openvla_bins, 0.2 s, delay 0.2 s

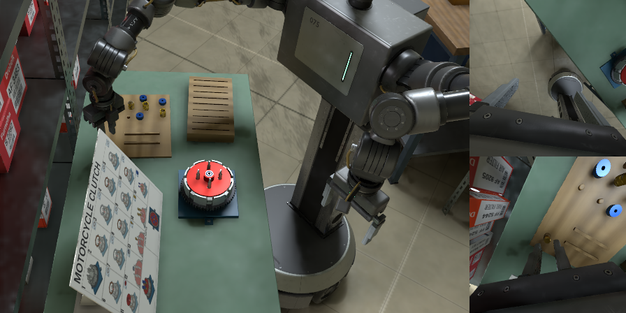R -380 -71 1473, -9 66 74, 65 -53 55, 24. L 241 135 1065, -9 66 74, -62 -62 48, 110. Camera 1151, 9 -66 -74

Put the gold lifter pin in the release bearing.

127 131 131 128 128 128 56 128 128 128 128 128 128 255
